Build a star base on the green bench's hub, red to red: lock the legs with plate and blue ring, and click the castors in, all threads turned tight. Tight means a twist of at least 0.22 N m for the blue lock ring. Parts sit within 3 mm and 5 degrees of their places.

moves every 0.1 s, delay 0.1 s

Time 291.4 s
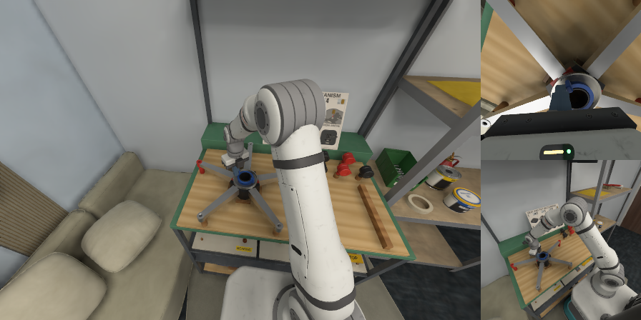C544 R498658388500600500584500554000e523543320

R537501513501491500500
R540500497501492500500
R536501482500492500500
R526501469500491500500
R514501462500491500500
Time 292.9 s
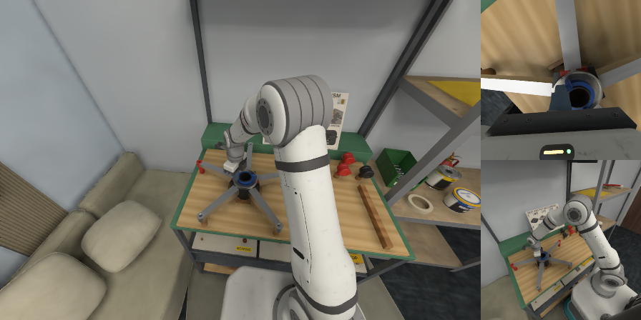C544 R497658381500600500550500586000e523540316

R509501505
R516501494501501500500
R523501493
R525501497
R519501499499499500500
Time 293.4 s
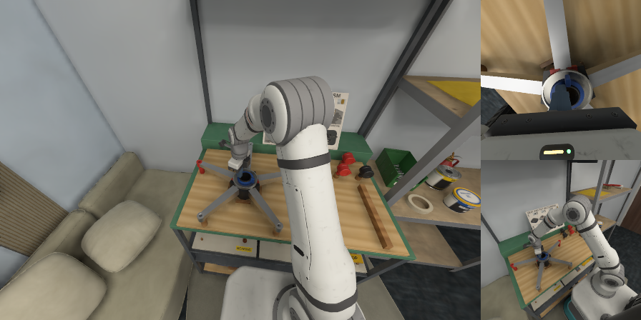C544 R503658384500600501549499587000e526540317

R510501500
R503501500500499500500
hold
hold
R500501499500500500540
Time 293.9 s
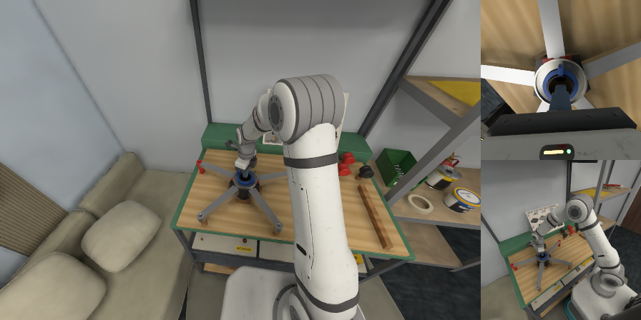C544 R508658384500600500548500588000e528539316

R500501499500500500540
R500501500500500500540
R500501500500500500540
R500501500500500500540
R500501500500500500540
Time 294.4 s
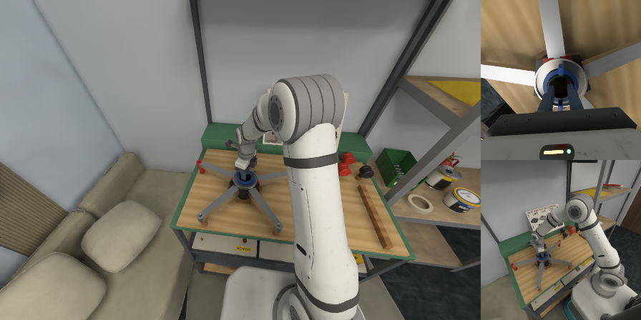C544 R508658383500600500547500588030e528539316

R500501500500500500540
R500501500500500500540
hold
hold
hold
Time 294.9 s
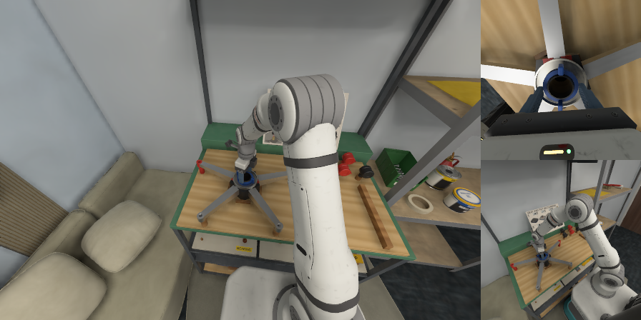C544 R508658384500600500547500588075e528539316

hold
hold
R500505499
R500509499
R500511500
R500510500
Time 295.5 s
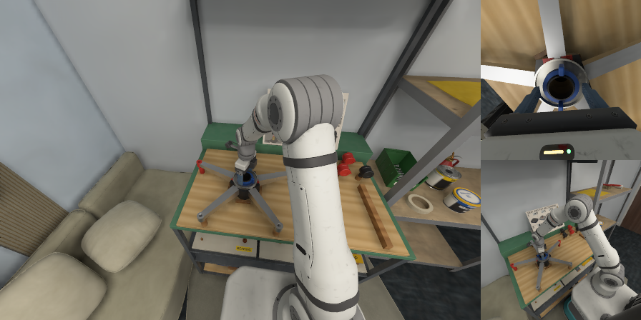C544 R508660383500600500547500588084e528540317

R501508500
R500505500
hold
hold
hold
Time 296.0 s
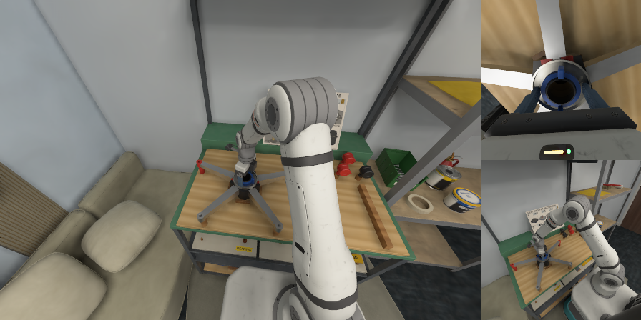C544 R508663383500600500547500588084e527541319

R500501500501500500497
hold
hold
R501501500500500500497
hold
R500501500500500500497
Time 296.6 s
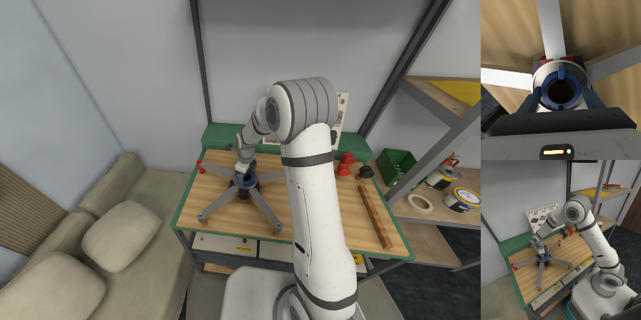C544 R508663383500600501547499588078e527541319

hold
R500501500500500500497
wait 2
R500501500500506500500
R500501500500517500500
R500501500500525500500
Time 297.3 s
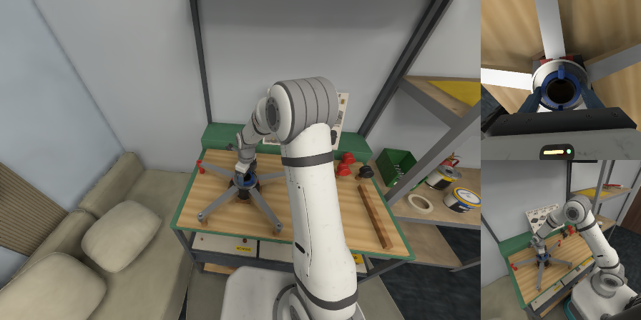C544 R508663383500600501550499586075e527541319

R500501500500527501500
R500501500500529501500
R500501501500533500500
R500501501499534500500
R500501501500532501500
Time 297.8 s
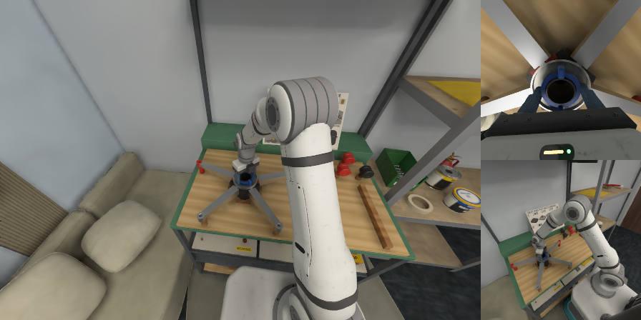C544 R508663383500600501587500549075e527541319

R500501501500528501500
R500501501500524501500
R501501501500522500500
R501501500500521500500
R501501500500520500500
